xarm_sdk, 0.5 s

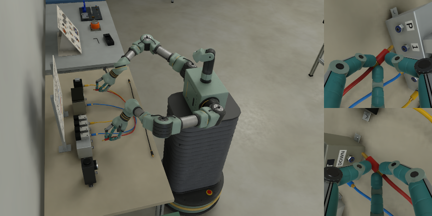R 626 -361 93, 61 -11 -78, -77 14 -62, 11, tips 0 -20 147, 11 4 146, -8 2 146. L 628 92 90, 61 11 -79, 77 13 62, 12, tips 0 20 146, 11 -5 145, -8 -5 145. Base. Camera 725 1286 1400, -24 -70 -67, -96 27 6
right.set_servo_cartesian([626.2, -360.8, 93.1, -141.5, 0.2, -100.2])
right.set_gripper_position(65)
right.move_thumb(0.0, -19.9, 146.8)
right.move_index(11.1, 4.0, 146.2)
right.move_middle(-8.4, 2.4, 145.7)
left.set_servo_cartesian([628.3, 91.7, 89.9, 141.8, -0.2, 99.8])
left.set_gripper_position(73)
left.move_thumb(0.0, 20.2, 146.2)
left.move_index(11.0, -5.5, 145.4)
left.move_middle(-8.3, -5.2, 145.2)
base.move(0.0, 0.0, 0.0)

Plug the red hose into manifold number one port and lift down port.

right.set_servo_cartesian([661.4, -325.6, 58.8, -139.3, -0.1, -90.2])
right.set_gripper_position(0)
right.move_thumb(0.0, -20.4, 146.7)
right.move_index(2.4, 3.4, 142.7)
right.move_middle(1.4, 0.2, 140.8)
left.set_servo_cartesian([663.0, 65.5, 56.6, 139.5, -0.2, 89.9])
left.set_gripper_position(0)
left.move_index(2.9, -4.2, 142.0)
left.move_middle(0.5, -3.9, 141.0)
